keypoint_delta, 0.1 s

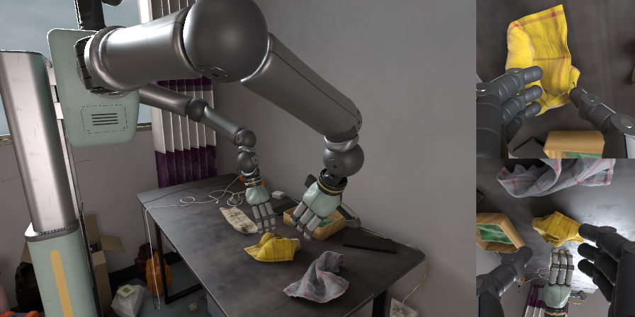R 181 331 624, -11 86 49, -82 20 -53, 50, tips 0 -35 145, 23 33 147, 0 33 146, -23 33 147. L 75 448 835, 21 96 -20, -17 23 96, 30, tips 0 25 145, 23 -23 147, 0 -23 147, -23 -23 147. Base. Camera 1255, -1 23 97, 100 4 0

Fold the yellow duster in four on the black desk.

R500500500504499503496501498t500500500i500499500m500500500r500500500 L502500498497501508498501499t500500500i500500500m500500500r500500500 B500500500
